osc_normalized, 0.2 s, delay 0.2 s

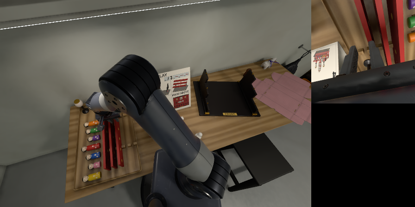R 297 431 162, 10 -2 -99, -33 94 -6, 24. Base. Head 6 57. Camera 10 162 825, 54 6 -84, 10 -99 0

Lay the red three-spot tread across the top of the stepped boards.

[-0.074, 0.157, -0.070, 0.003, 0.045, 0.002, 0.57, 0.000, 0.000, 0.000, 0.000, 0.000]
